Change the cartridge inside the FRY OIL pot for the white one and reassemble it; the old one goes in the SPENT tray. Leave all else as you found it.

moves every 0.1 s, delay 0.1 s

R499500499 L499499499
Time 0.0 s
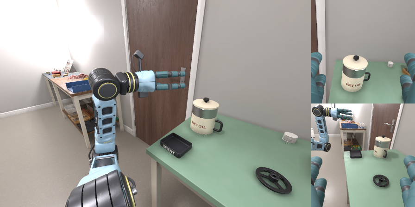C523 R613537249447511584584492554112t519434631i519566631m481566631r481434631e600586173 L513525359581507558558483420111t519566631i519434631m481434631r481566631e454595336 E562523

E492503
E472509
E443519
E410529
R500499499 E380539
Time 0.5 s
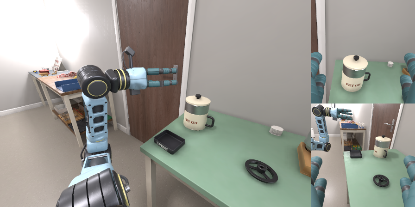C526 R609536263437512576576492564112t519434631i519566631m481566631r481434631e606585186 L496524359573507568568483429111t519566631i519434631m481434631r481566631e440594328 E555525

E357547
E342552
E338553
E344551
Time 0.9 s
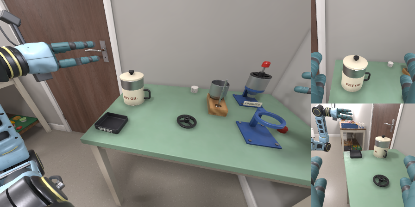C537 R571531317405512529528492596112t519434631i519566631m481566631r481434631e611581250 L424519334524507597596483478111t519566631i519434631m481434631r481566631e394589277 E521536

E359546
E383538
E415528
E450516
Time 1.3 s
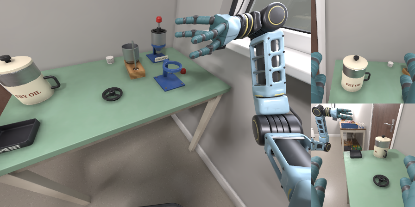C547 R517527340403512477476492597112t519434631i519566631m481566631r481434631e584577303 L380515281472507596594483529111t519566631i519434631m481434631r481566631e383585217 E491546

hold
hold
hold
hold
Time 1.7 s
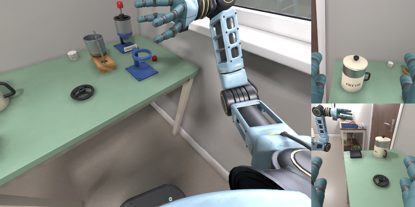C550 R497526342409512461460492591112t519434631i519566631m481566631r481434631e570576316 L373514260456507589588483545111t519566631i519434631m481434631r481566631e387584197 E481549

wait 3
R501497499 L501497499
R501493499e500493500 L501493499e500493500
R501487499e500487500 L501487499e501488500
R501481499e500481499 L501481499e501482500
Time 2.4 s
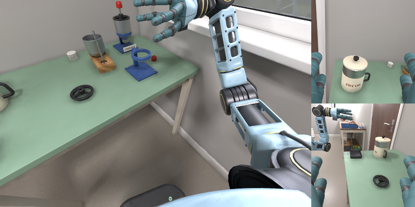C550 R497526342409512461460492591112t519434631i519566631m481566631r481434631e570575316 L373514260456507589588483545111t519566631i519434631m481434631r481566631e387584197 E481549

R501476499e500476500 L501476499e500477500
R501471499e499473501 L501471499e498471500
R501469499e498471502 L501469499e497469499
R501470499e498472501 L501470499e498471499
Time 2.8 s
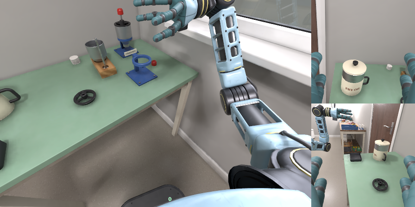C550 R497525342409512461460492591112t519434631i519566631m481566631r481434631e570575317 L373513260456507589588483545111t519566631i519434631m481434631r481566631e386583197 E481549

R501471499e499472501 L501471499e499472500
R501472499e500473500 L501472500e500473500
R501472499e500473500 L501472500e500473500
R501474499e500474500 L501474499e501475500
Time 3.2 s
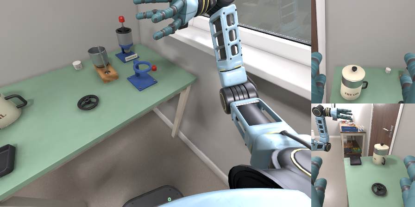C550 R497524341409512461460492591112t519434631i519566631m481566631r481434631e570574317 L373512260456507589588483545111t519566631i519434631m481434631r481566631e386582197 E481549

R501474499e500474500 L501473499e500474500
R501474499e500475500 L501474499e501475500
R501473499e500473500 L501472499e500473500
R501472499e499472500 L501472499e500472500
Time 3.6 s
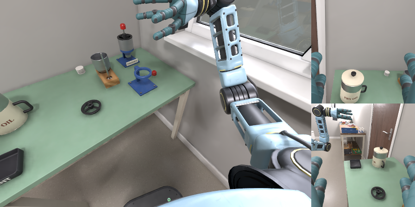C550 R497524341409512461460492591112t519434631i519566631m481566631r481434631e570574317 L373512260456507589588483545111t519566631i519434631m481434631r481566631e386582197 E481549

R501473499e500473500 L501472499e500473500
R501472499e499473500 L501472499e500473500
R501473499e500473500 L501473499e501474500
R501471499e500472500 L501471499e500472500
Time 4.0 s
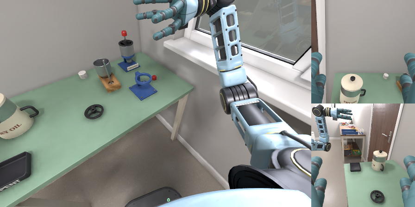C550 R497524341409512461460492591112t519434631i519566631m481566631r481434631e570575317 L373512260456507589588483545111t519566631i519434631m481434631r481566631e386582197 E481549

R501471499e500472500 L502471499e500472500
R501472499e500472500 L502471499e500472500
R501472499e500472500 L501472499e500472500
R501473499e500473500 L501473499e501474500
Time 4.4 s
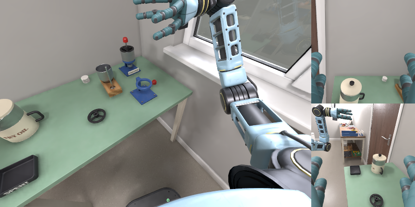C550 R497524341409512461460492591112t519434631i519566631m481566631r481434631e570575317 L373512260456507589588483545111t519566631i519434631m481434631r481566631e386582197 E481549

R501472499e499472500 L501472499e500473500
R501472499e499472500 L501472499e500473500
R501472499e500473500 L501472499e500473500
R501473499e500473500 L501473499e500474500
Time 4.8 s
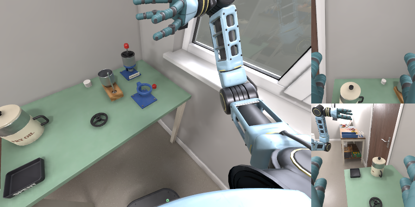C550 R497524341409512461460492591112t519434631i519566631m481566631r481434631e570575317 L373513260456507589588483545111t519566631i519434631m481434631r481566631e386582197 E481549

R501476499e500475499 L501476499e502477500
R501480499e501479498 L501480499e504482501
R501486499e501485498 L501486499e503487500
L501492499
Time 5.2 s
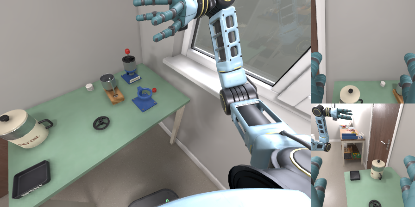C550 R497526341409511461460492591112t519434631i519566631m481566631r481434631e570576316 L373514260456507589588483545111t519566631i519434631m481434631r481566631e387584197 E481549

hold
R501498499
hold
hold
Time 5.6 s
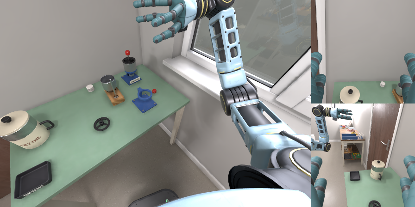C550 R497526341409512461460492591112t519434631i519566631m481566631r481434631e570576316 L373514260456507589588483545111t519566631i519434631m481434631r481566631e387584197 E481549

hold
B501500501
B503500507
L501499499 B507501517
B512502528
